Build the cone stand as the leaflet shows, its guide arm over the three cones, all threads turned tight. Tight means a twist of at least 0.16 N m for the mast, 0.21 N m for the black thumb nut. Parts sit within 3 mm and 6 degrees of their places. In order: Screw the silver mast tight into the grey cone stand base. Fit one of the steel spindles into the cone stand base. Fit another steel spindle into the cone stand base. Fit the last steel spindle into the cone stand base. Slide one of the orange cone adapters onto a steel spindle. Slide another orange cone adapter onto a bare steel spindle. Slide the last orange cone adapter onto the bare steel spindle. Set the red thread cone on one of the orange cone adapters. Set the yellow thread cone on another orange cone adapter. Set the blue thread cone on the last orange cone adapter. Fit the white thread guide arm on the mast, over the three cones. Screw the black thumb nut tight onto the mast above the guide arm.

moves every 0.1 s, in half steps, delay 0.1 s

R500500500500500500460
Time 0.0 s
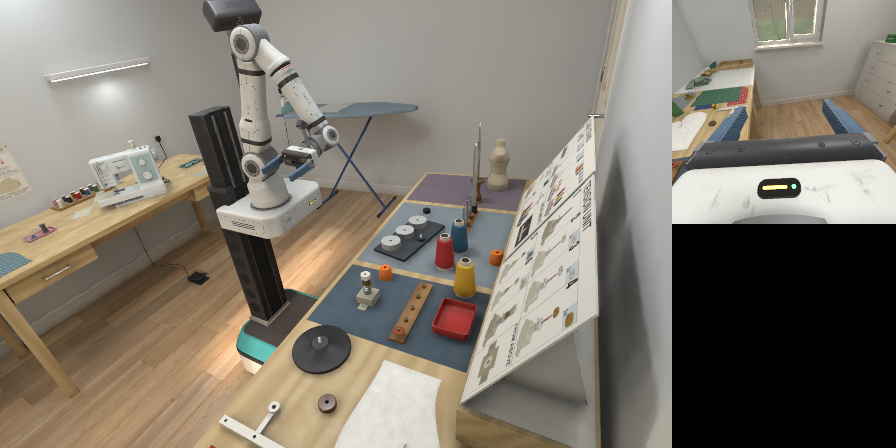C529 R443591497437516424423496564110e432505563

R500490500500500500460
R500476500500500500460
R500462500500500500460
R500458500500500500460
R500464500500500500464
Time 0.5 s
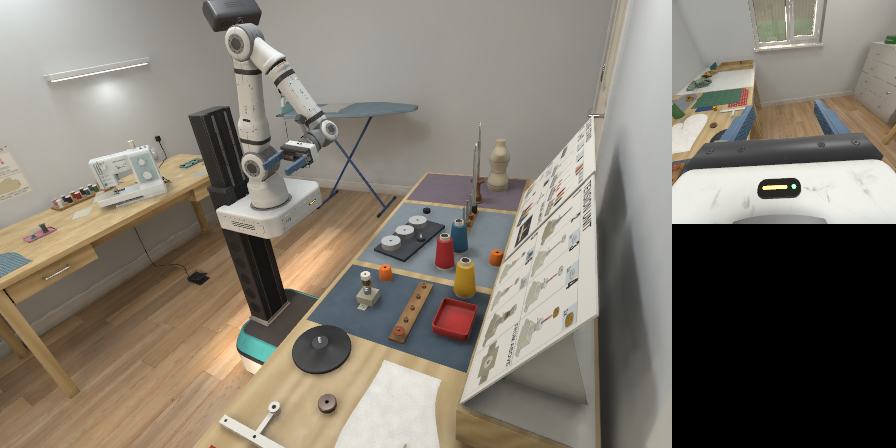C529 R443586497436516424423496564082e428504565

R500474500
R500484500
hold
hold
hold
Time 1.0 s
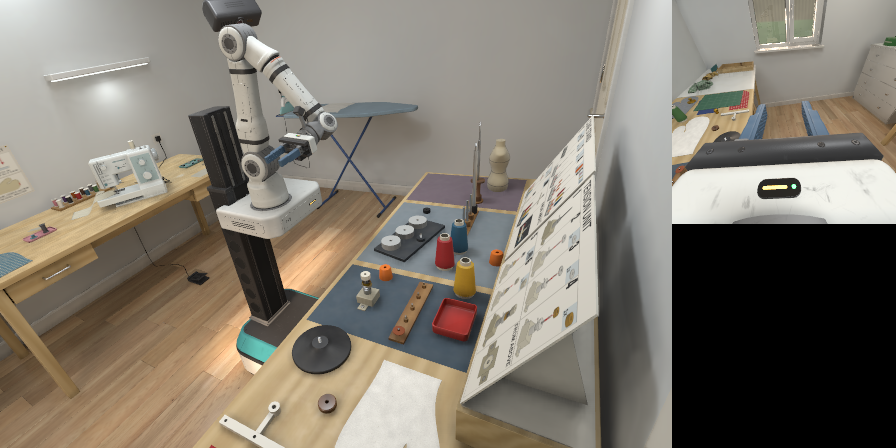C529 R443581497436516424423496564050e422504567

hold
B501500504
B501500512
B502500522
B503500534
B505500545
R502500500 B506500555
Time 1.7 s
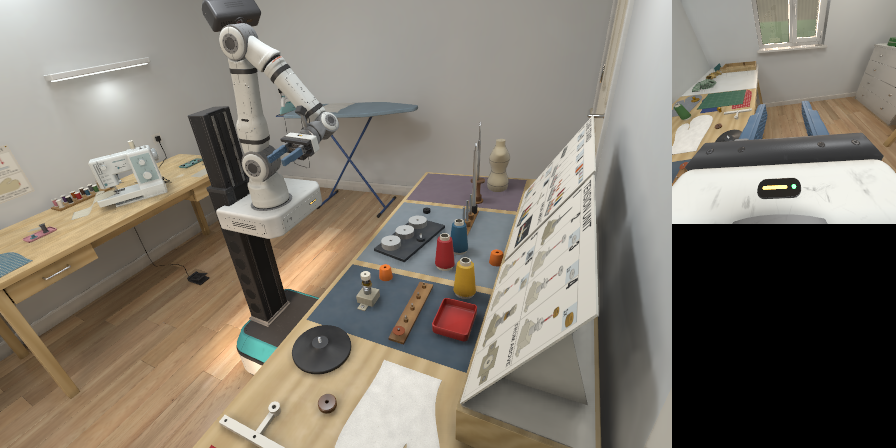C529 R445581498439516423421496562050e423504567

B506500566
B507501575
B508502586
R503500503 B510502593
R504500501500498500500 B510502599
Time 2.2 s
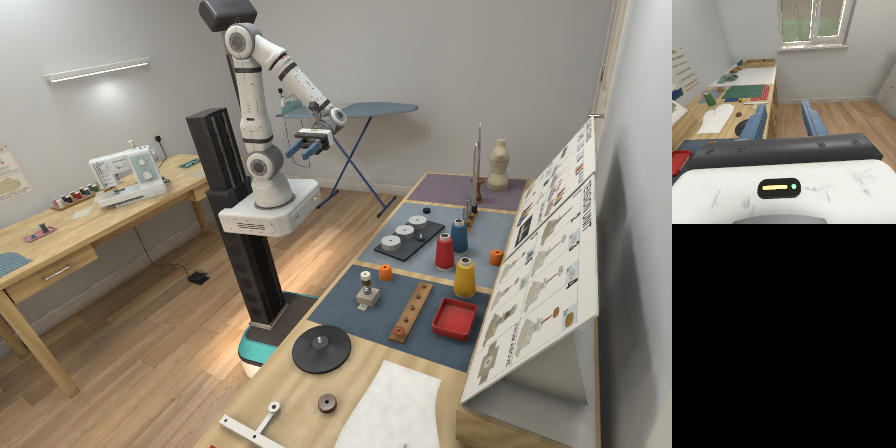C529 R460581505452516414412496548050e428504570

B510502607
B510503614
R502502502 B510504618
B511505624
B513506624
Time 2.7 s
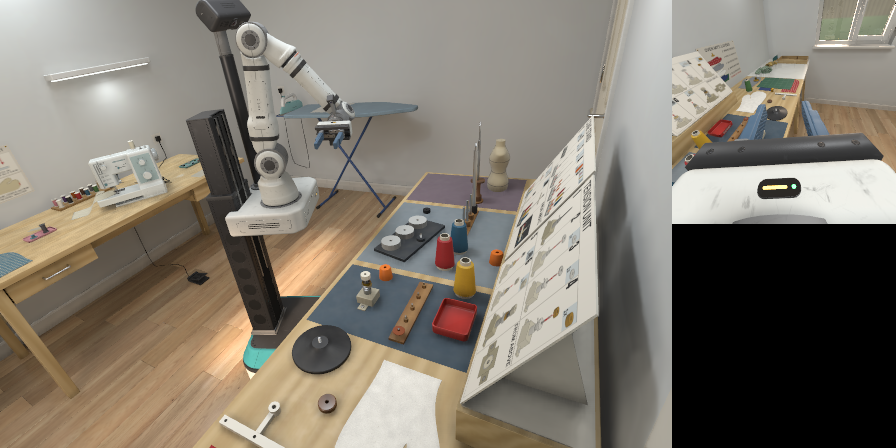C529 R482581520477516404403496523050e433504574

B511505622
B509504620
B510508616
B511510612
B508506607
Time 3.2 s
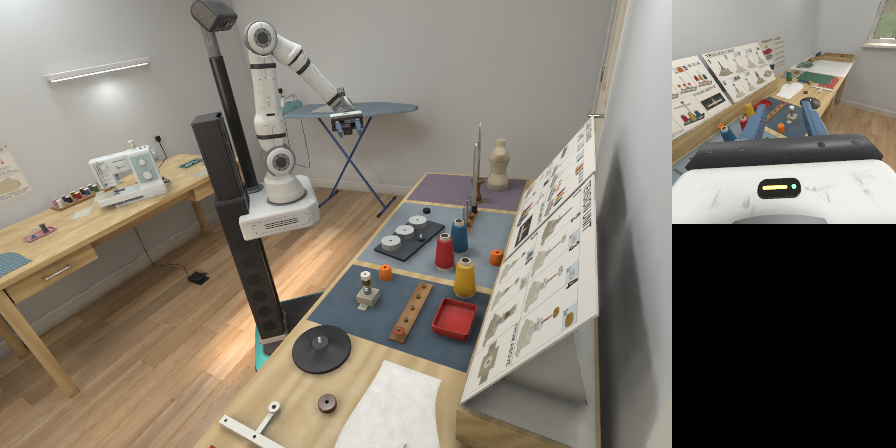C529 R503581547510516402401497489050e439504582

B510509603
B512514588
R506502518 B507508576
B507508576
B508513564
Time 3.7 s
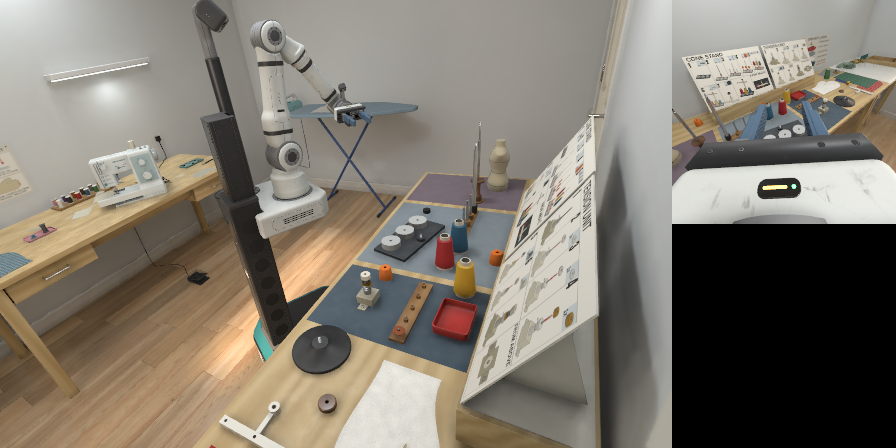C529 R513582577540515410409496459050e441504589

B506511555
R501500494 B504509551
B505512544
B503512536
B500510530
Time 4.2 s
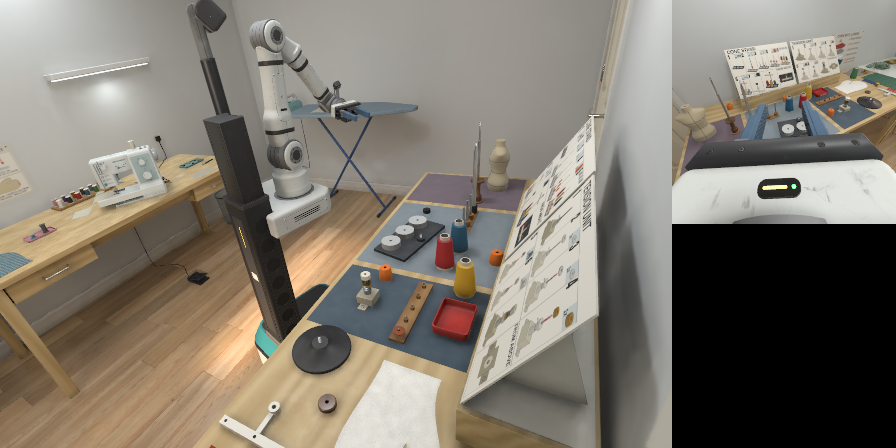C529 R514581596556516419418496443050e441504595

R501498488 B499511522
R498500500500502500500 B498512514
R501502504 B499512508
B503512504
B510512498
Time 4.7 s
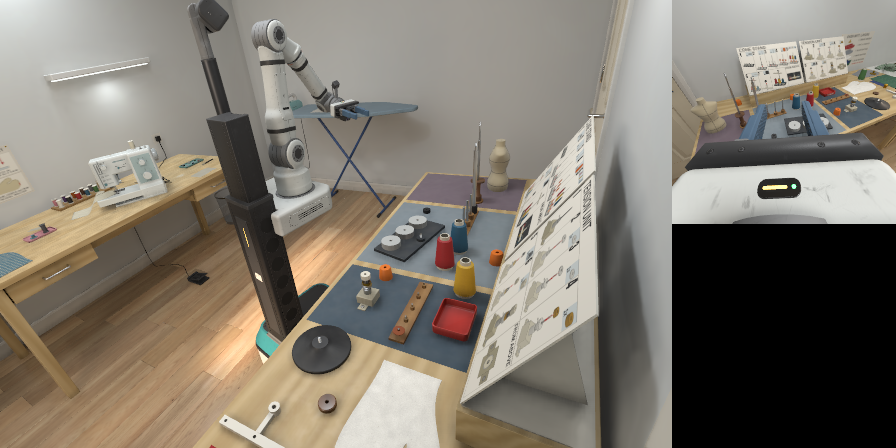C529 R514582603560516422421496439050e442504598

R501500504 B518512491
B525510481
B532509475
B537508470
B542507466
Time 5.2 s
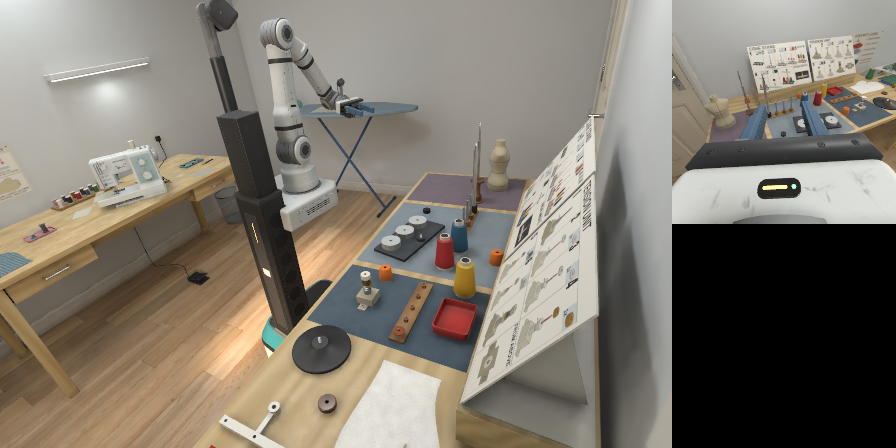C529 R521581613562516423423496437050e449504606

B547506460
B551505456
B553503453
R500500498 B555502452
B556500453
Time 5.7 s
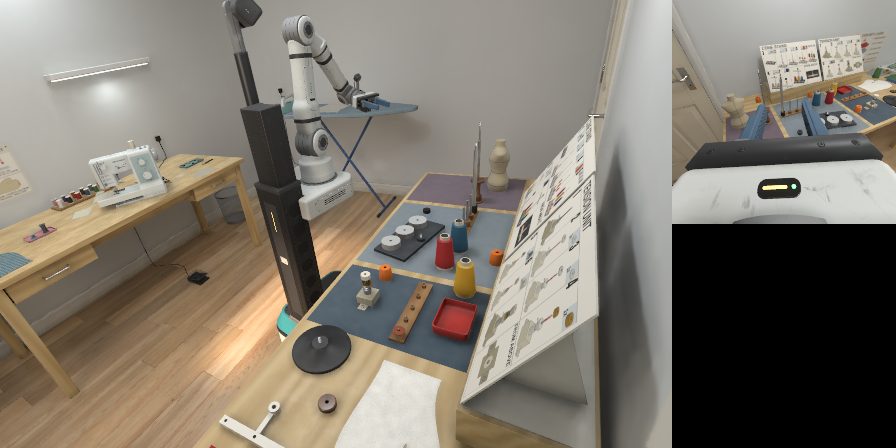C529 R539582629560516422421496439050e467504624

B555499455
B553498457
B551497461
B548496465
B544496470
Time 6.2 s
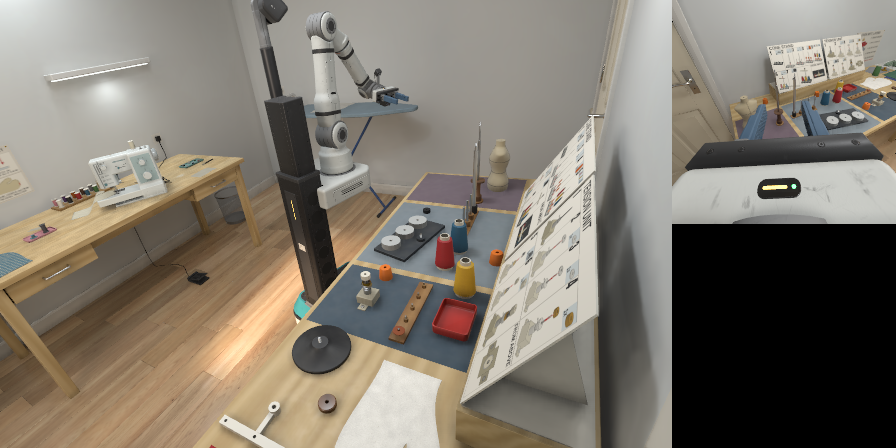C529 R561581641554516418417496444050e488504641

B538495475
B532495481
B526495487
B519494494
R498500502 B511494498
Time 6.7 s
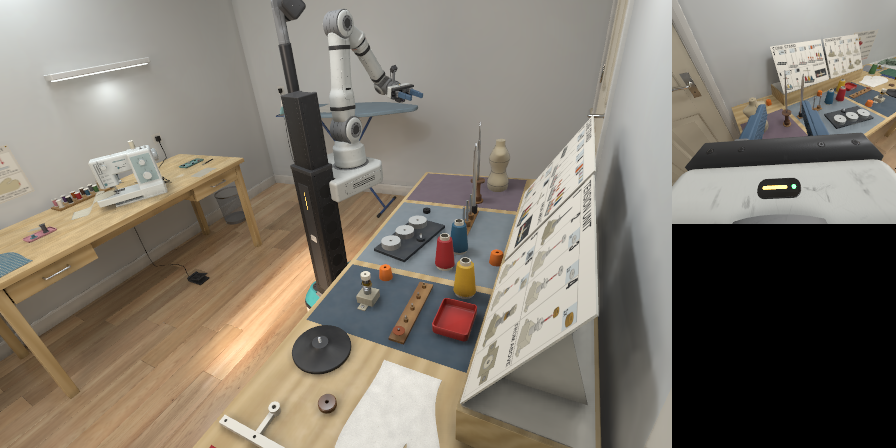C529 R576582647549516414413496450050e503504652

hold
hold
R500498498
hold
hold
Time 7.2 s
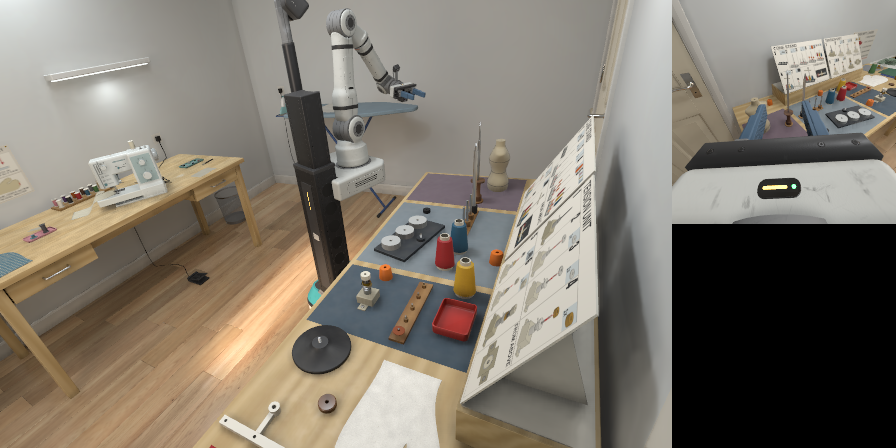C529 R577582648548516414413496451050e505504654

hold
hold
hold
R503502486505502503500 B500500500
R509504469511504506500
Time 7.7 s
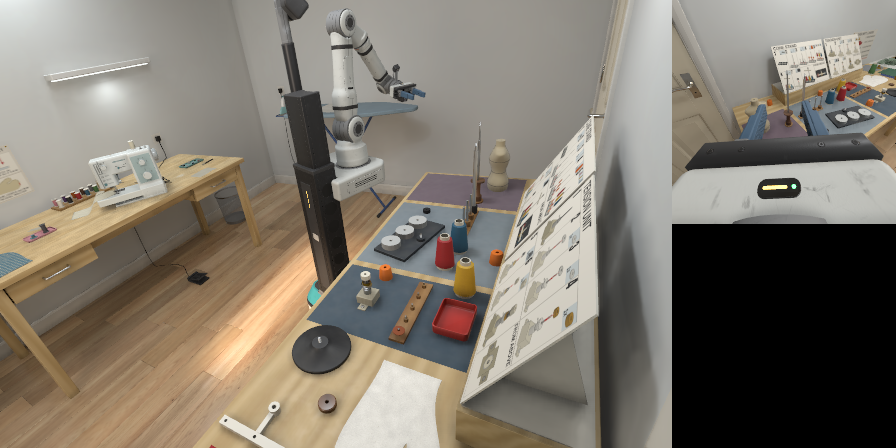C529 R577581648548516414413496451050e505504654

R514506444519508508500
R519510428526510512500
R523512419532512515500
R521512412534512515500
R523512411534512515500
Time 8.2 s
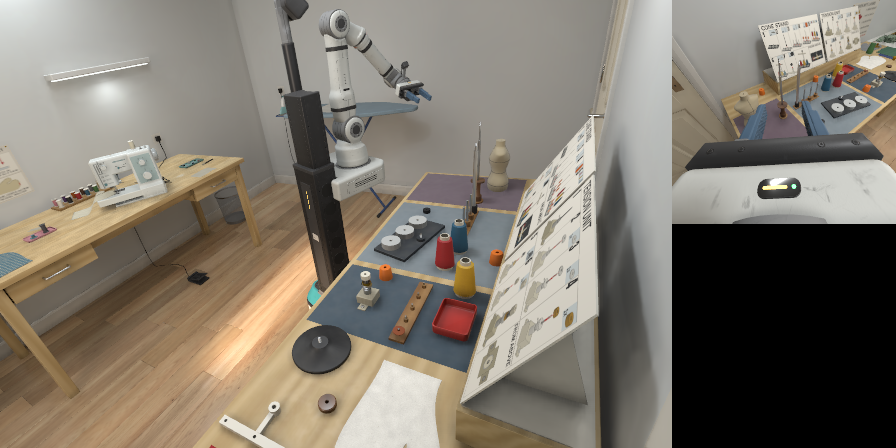C529 R581583634540535415410497456050e497503646

R523512411534512515500
R521510410534512513500
R520510408534510511500
R518510406534510511500
R519510404536510512500
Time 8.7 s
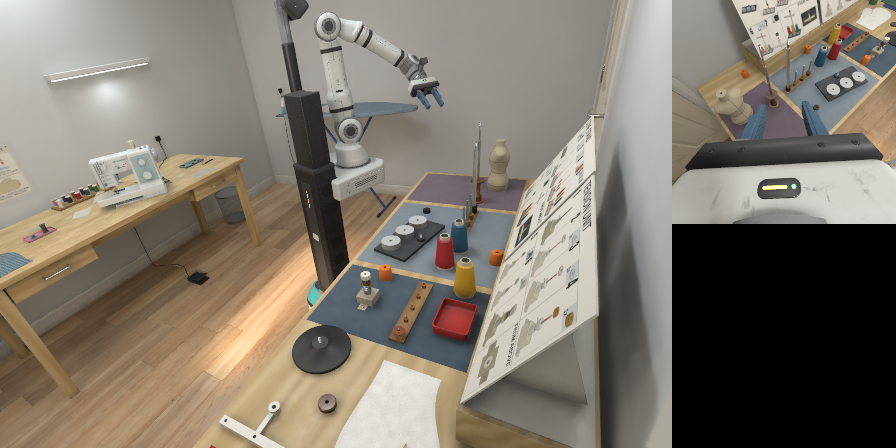C529 R587586611526562426406497465050e491504647

R517510403536510512500
R517510401536508512500
R517512399535508509500
R518512397535508509500
R520514398535508509500
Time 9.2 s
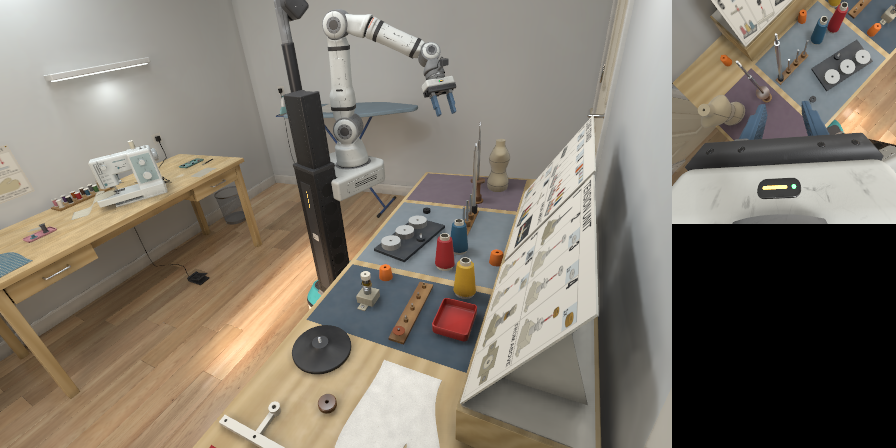C529 R591589586513584448404497471050e503503646

R523514401537508508500
R529518402538506506500
R533518405536506506500
R535522413534504505500
R534522426532504505500
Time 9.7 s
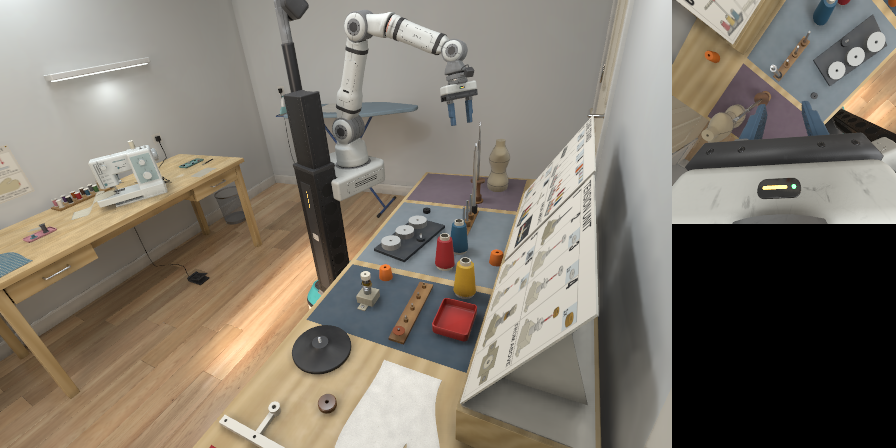C529 R597593561504597477403498477050e524509628

R527522440526502503500
R520520453520502502500
R513516468514500501500
R508510481508500502500
R504504491
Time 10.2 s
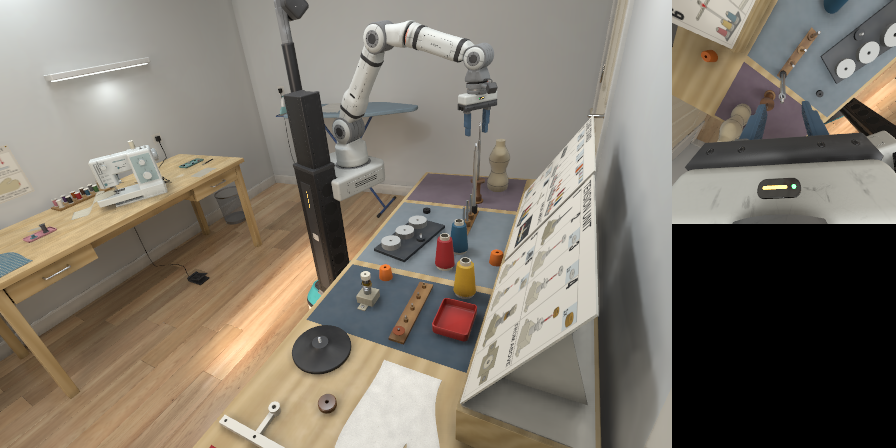C529 R603598546500600499402500478050e538519610

hold
hold
hold
hold
R501512506
R501528513
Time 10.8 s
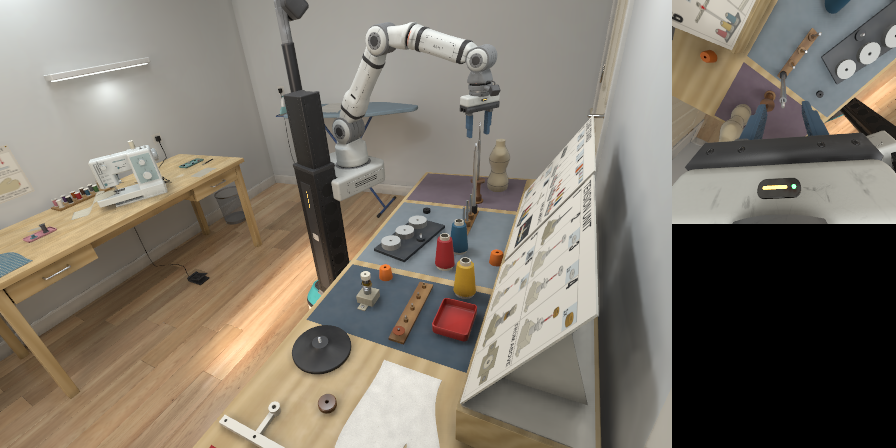C529 R604599545500600500402500478050e539520609

R501550516
R499564514502500500500
R498572508
R500570502
R500560500
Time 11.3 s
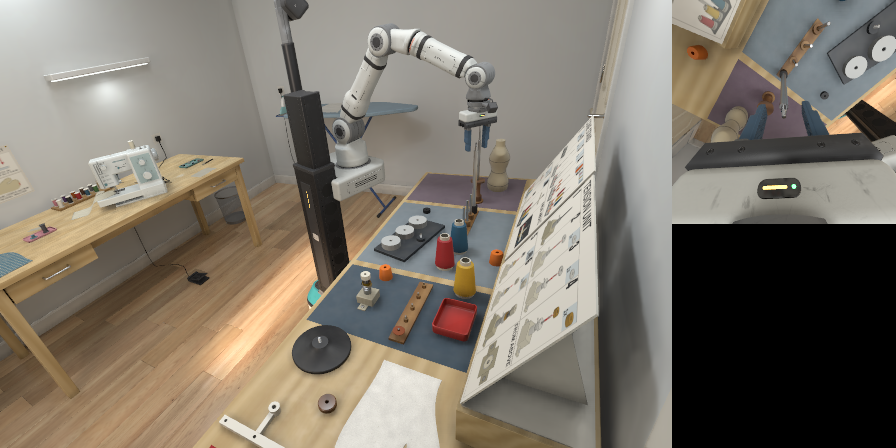C529 R604613548500600501402500478050e541522608

R500546500
R500530500
R500520502
hold
R500502500
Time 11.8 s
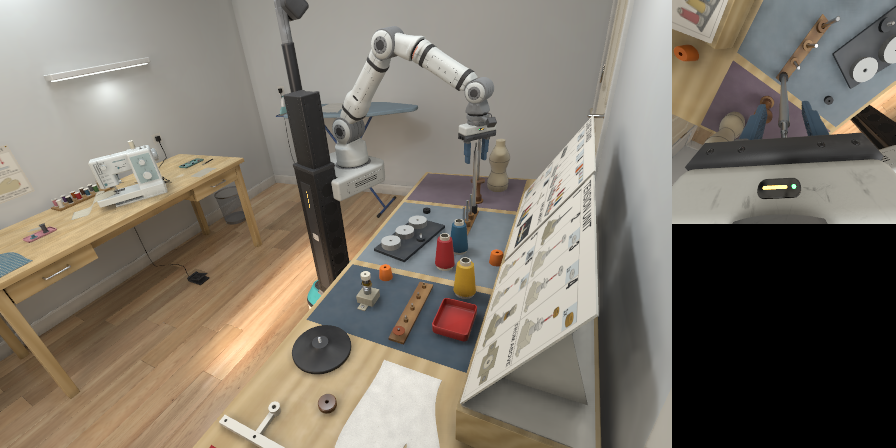C529 R604623548500600501402500478050e543524606

hold
R500500500500500500460
R500500500500500500460
R500500500500500500460
R500498500500500500460
R500498500500500500462
hold
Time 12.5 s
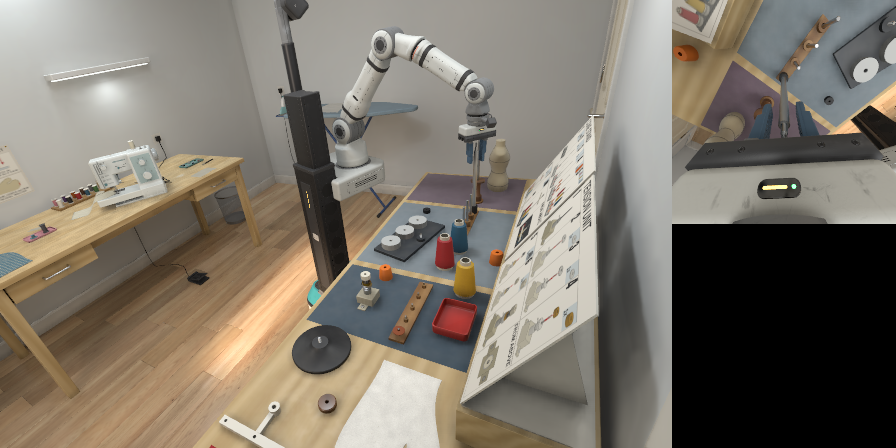C529 R604623548500600501402500478029e543524606

R500500500
hold
hold
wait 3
R500484500
R500466500
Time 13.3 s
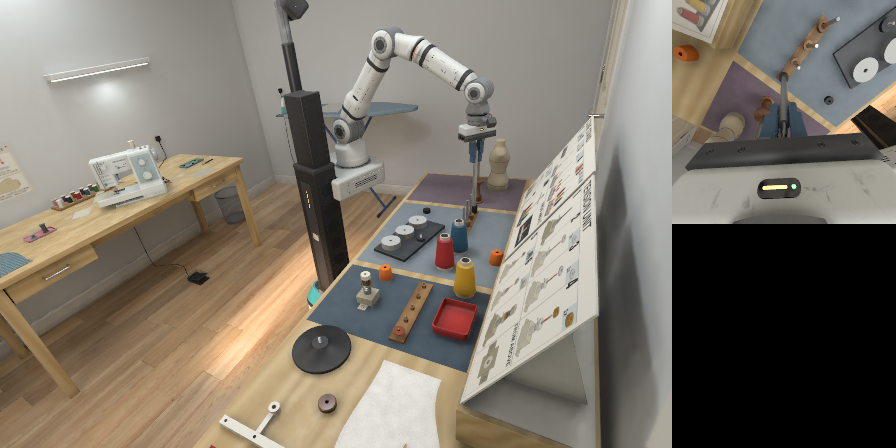C529 R604623548500600501402500478013e543524606

R494448499500502500500
R484444499502504500500
R465450492504508501500
R442458484505510503500
R423470469505516503500
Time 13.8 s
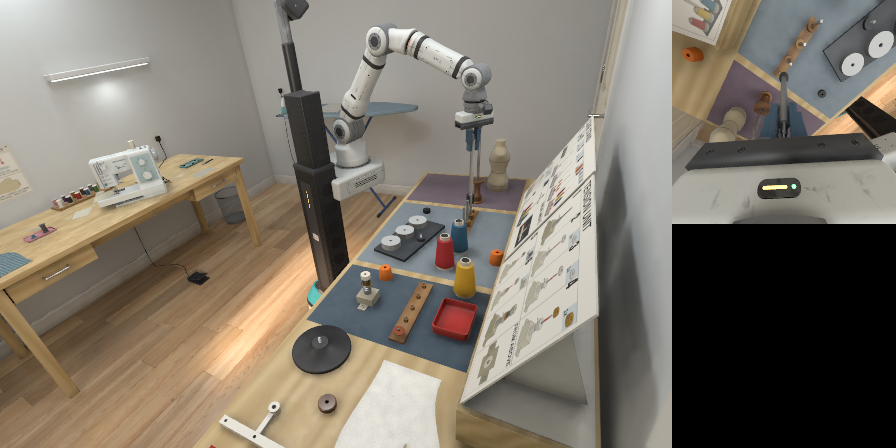C529 R599611547499600502402500482013e539521608

R414478453503518503500
R410486442502520502500
R411488436500522502500
R414492433498522502500
R417496431496522499500
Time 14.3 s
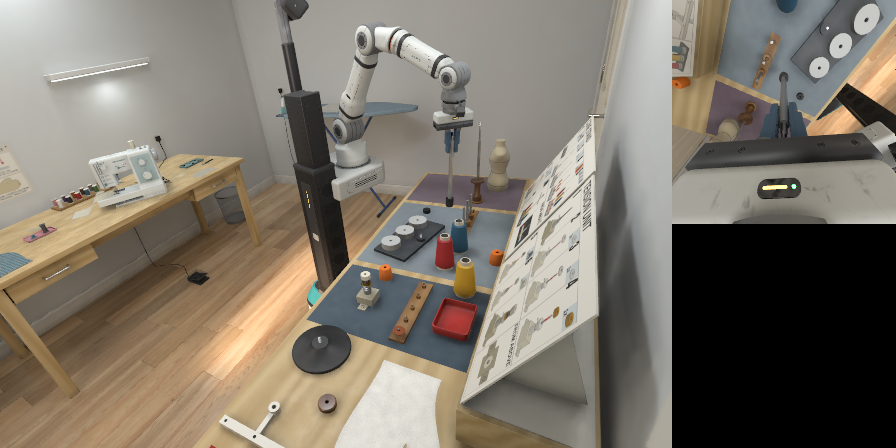C529 R577606534498600505400498499013e529518605

R419500429496522499500
R419502429496522499500
R424502435496520501500
R431504442496518499500
R445504453498514500500
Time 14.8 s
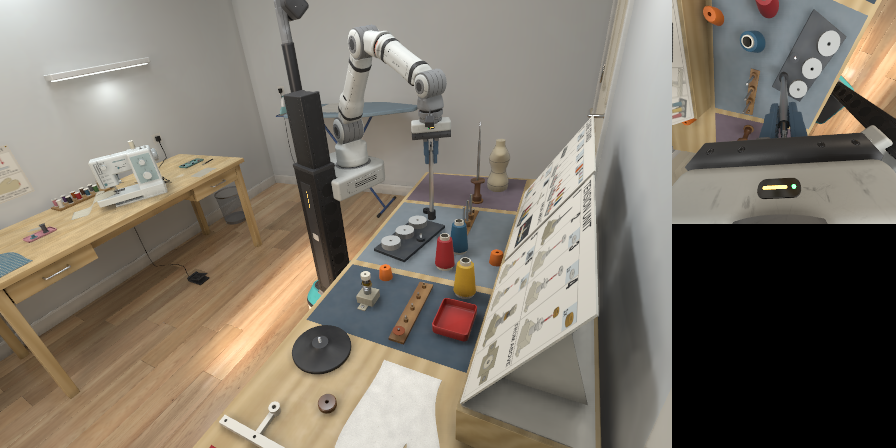C529 R557607517500600502402499517013e522520598

R457506462498510500500
R471504473498508502500
R481502486
R491500494500502500500
hold
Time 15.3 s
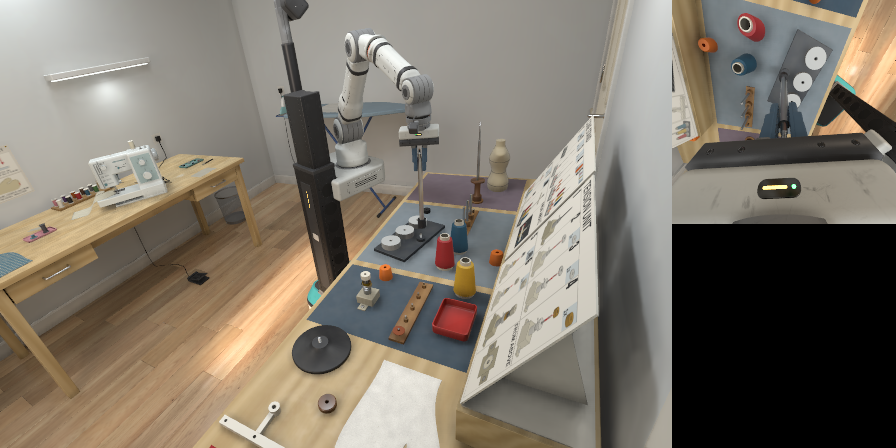C529 R548608509500600500403500525013e519522593

hold
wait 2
R497512505
R496526509498500500500
R496530507
R499522504
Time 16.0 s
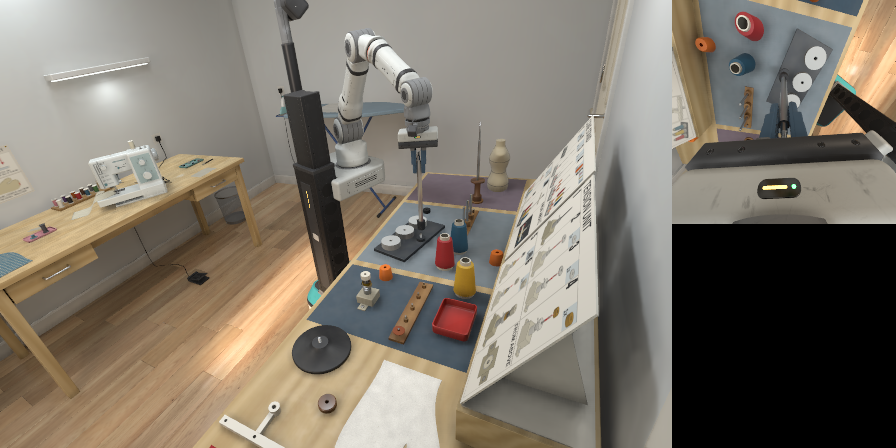C529 R547610510500600500403500525013e518522593

R500512500
hold
hold
hold
R500502500
R500506500
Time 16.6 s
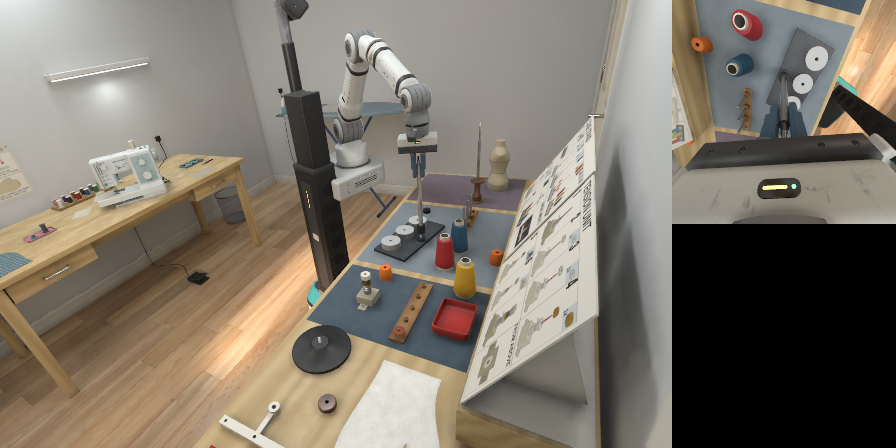C529 R547613510500600500403500525013e518522593

R500510500
R500510500
R500510502
R500512500
R500512500
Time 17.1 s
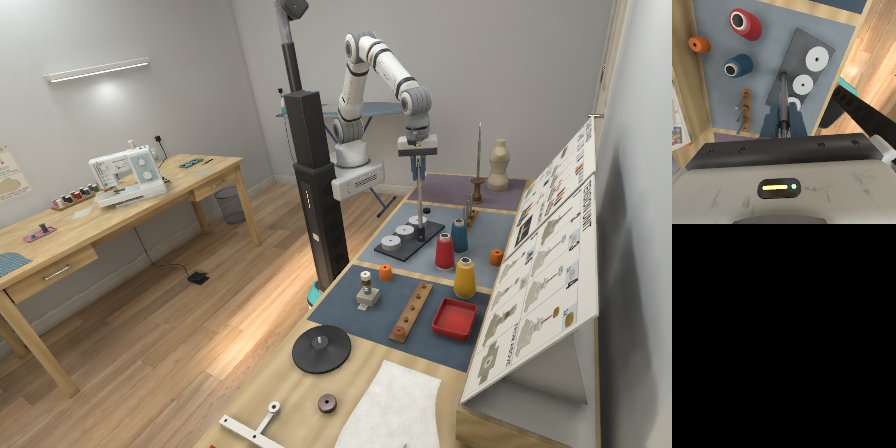C529 R547616510500600500403500525013e519523592

R500510500
R502512502
R502518502
R502500500
hold
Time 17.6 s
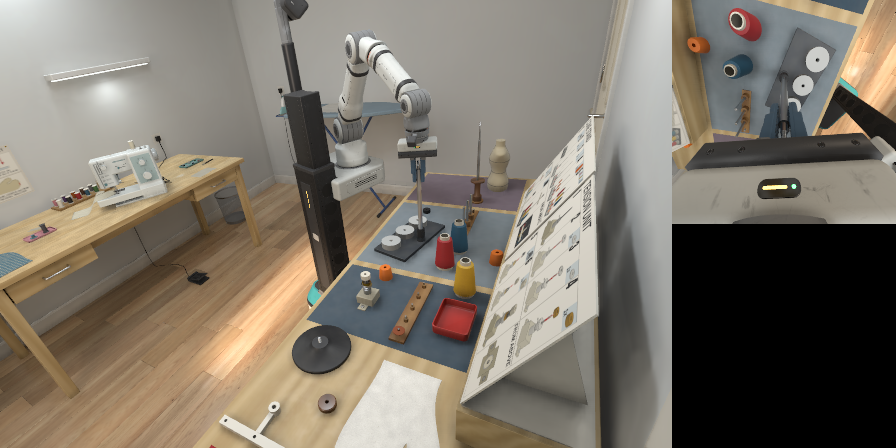C529 R547617510500600500403500525013e519523591

hold
hold
hold
hold
R502500502500544500500
R502500502500588502500
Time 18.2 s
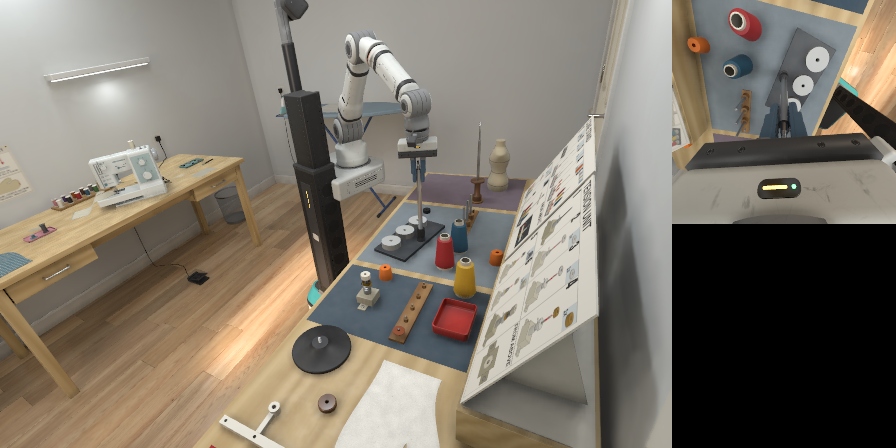C529 R547617510500600500403500525013e519523591

R502500502500610502500
R502500502500612502500
R500500502500614502500
R500500502500614502500
R500500502502612502500
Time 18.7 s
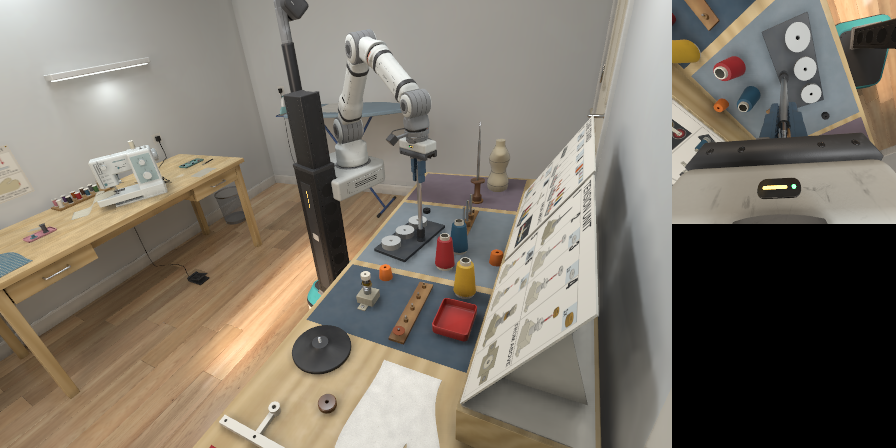C529 R547617510500600499456501590013e519523592

R502500502502612502500
R501500504502614502500
R501500504502614502500
R501500504502612502500
R501500504502612500500
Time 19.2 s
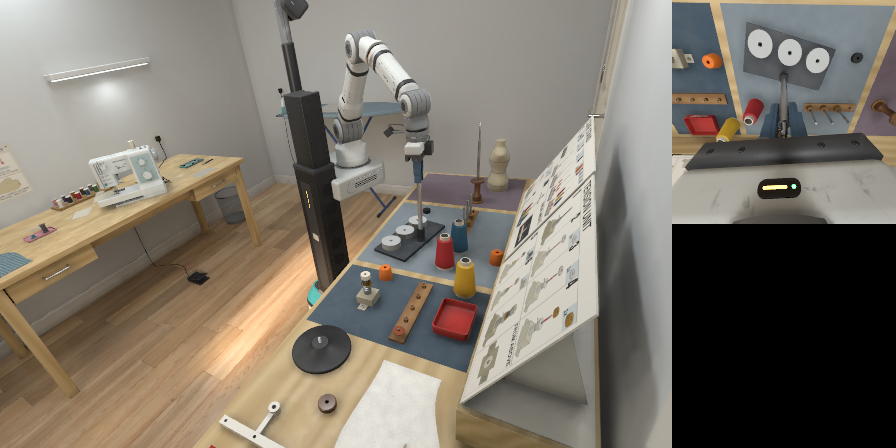C529 R547617510500600499551501586013e519523592

R501500504502612500500
R501500504504612501500
R501500504504612501500
R501500504502612500500
R501500504502612500500
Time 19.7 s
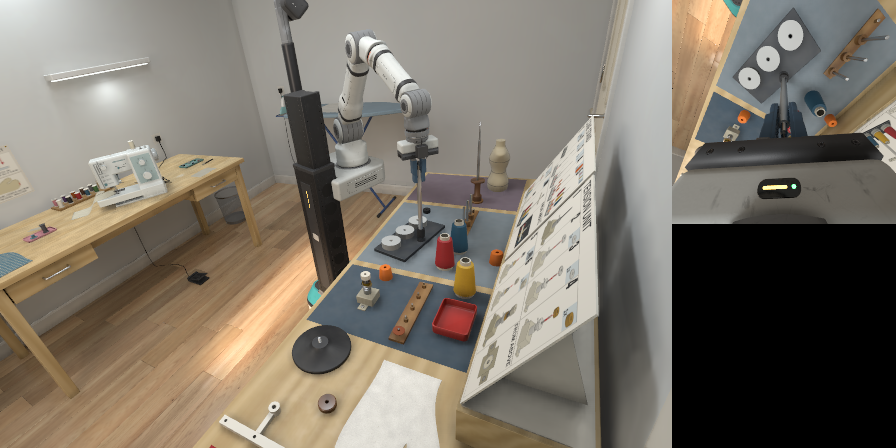C529 R547617510500600499600500506013e519523592

R501500504502612500500
R503500505502612500500
R503500503502612500500
R503500503502612498500
R503500503502612498500
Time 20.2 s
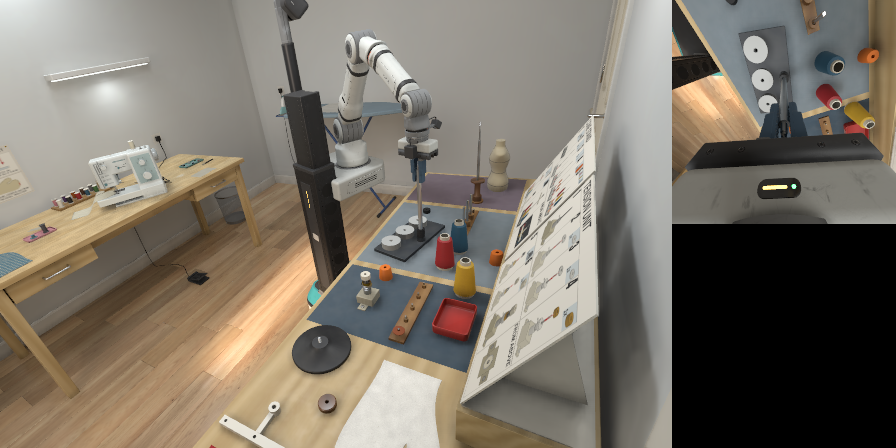C529 R547617510500600499561499421013e519523592

R503500503502614498500
R503500503502614498500
R503500503500612500500
R502500502500612500500
R502500502500612500500
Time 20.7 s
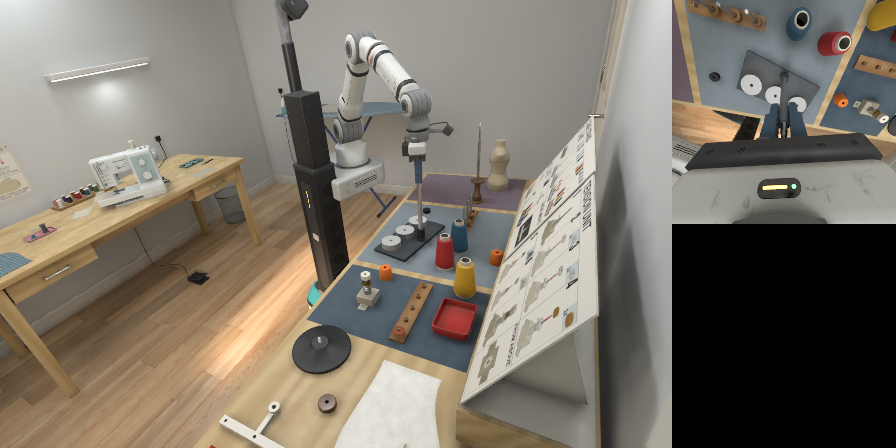C529 R547617510500600499468499405013e519523592

R502500502500606500500
R502500502500568500500
R502500502500528500500
hold
hold
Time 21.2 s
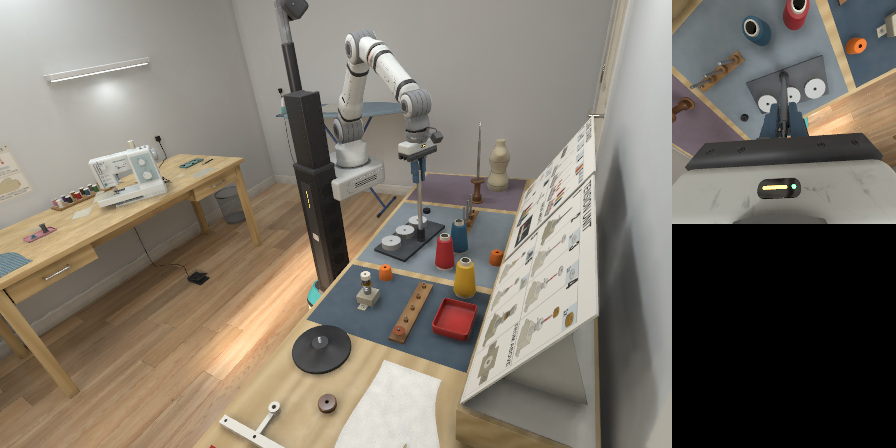C529 R547617510500600499415499448013e519523592

R500498500500500500500
hold
hold
hold
R500500500500500500511
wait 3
R502500502500496500500
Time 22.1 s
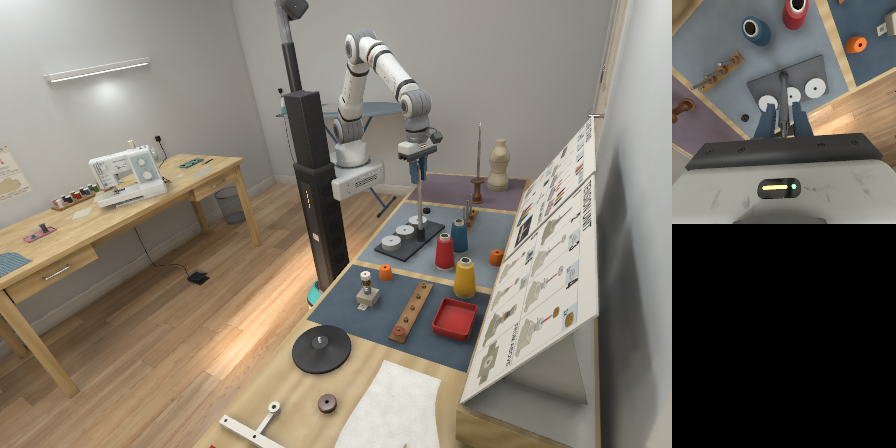C529 R547617510500600499414500448024e519523591

R502500502500464500500
R502500500500422500500
R500500500500396500500
R500500500500388500500
R500498500500388498500
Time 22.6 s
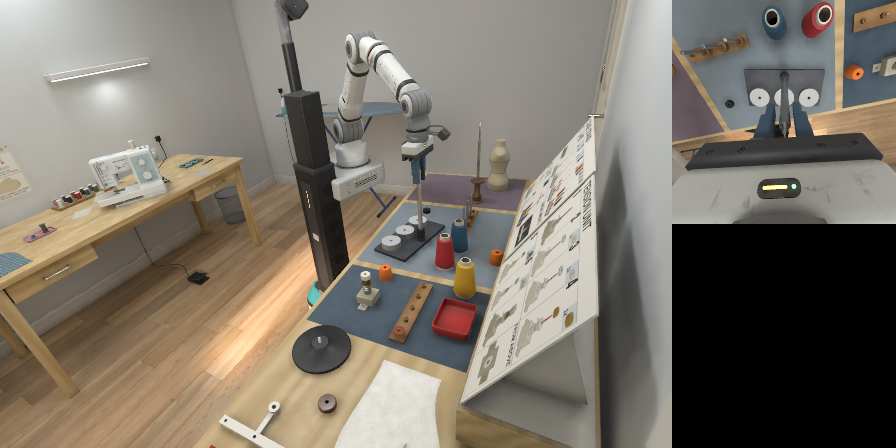C529 R547617510500600499445499416024e519523592

R500498500502388498500
R500500500500388500500
R500500500500386500500
R500500502500386500500
R500500500500388500500
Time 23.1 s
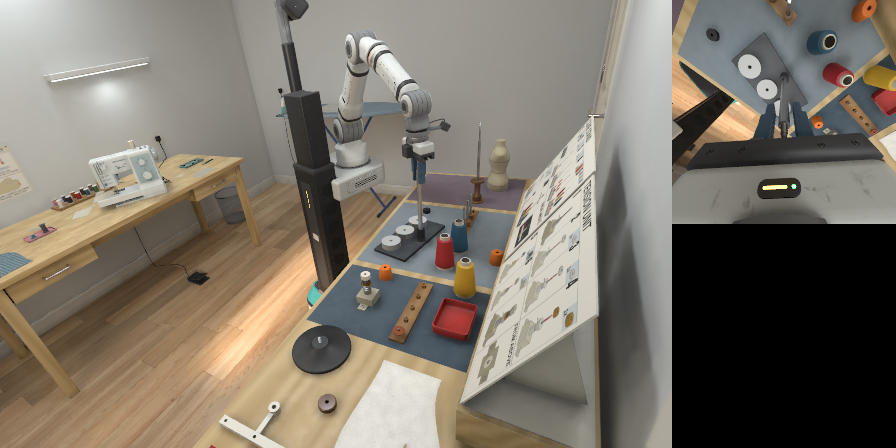C529 R547617510500600500539500408024e519523592

R500500500500388500500
R500500500500388498500
R500500500500388498500
R500500500500388500500
R500500500500388500500
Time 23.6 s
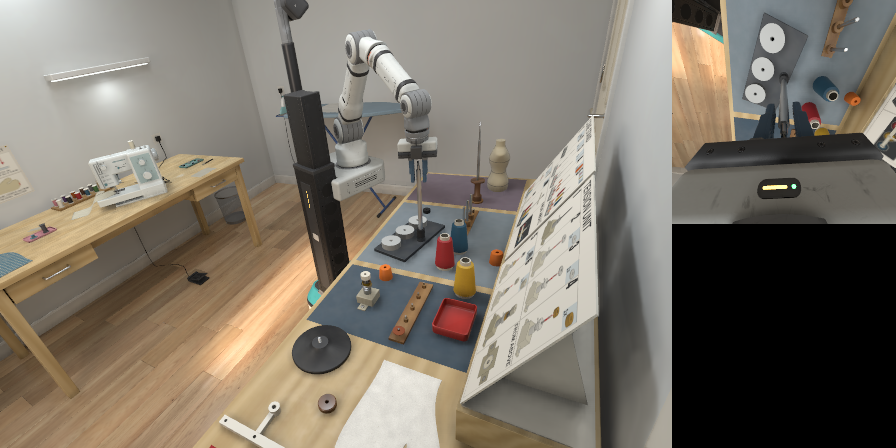C529 R547617510500600500598500481024e519523591

R500500500500386500500
R500500500500388500500
R500498500500388500500
R502498500500388500500
R500500500500386500500
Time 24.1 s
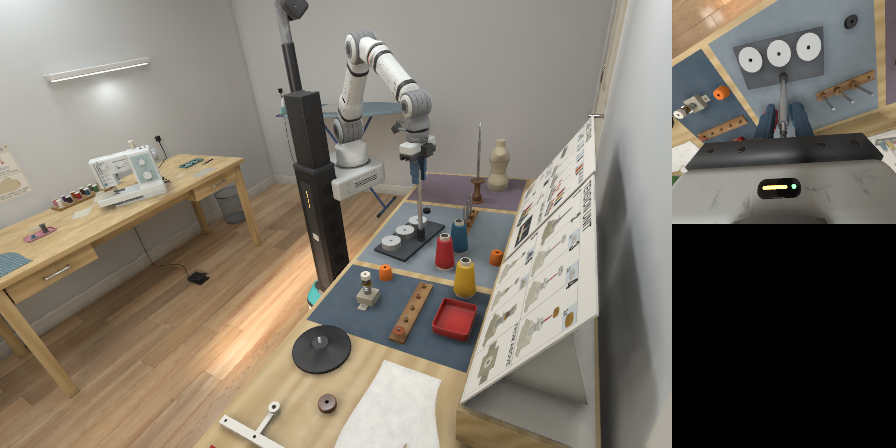C529 R547617510500600500570500571024e519523591

R500500500500386500500
R500500502500388500500
R500500500500388498500
R500500500500388498500
R500500500500388500500
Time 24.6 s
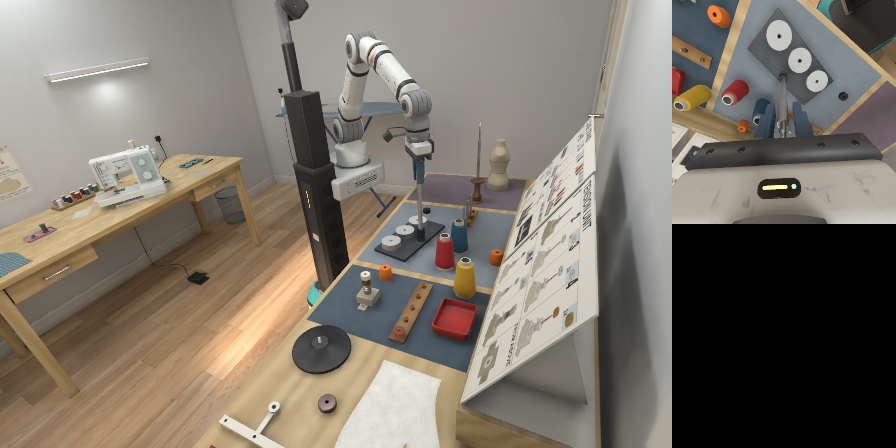C529 R547617510500600500479500598024e519523591

R500500500500390500500
R500498500500422500500
hold
R500500500500492500500
R502500502500500500476
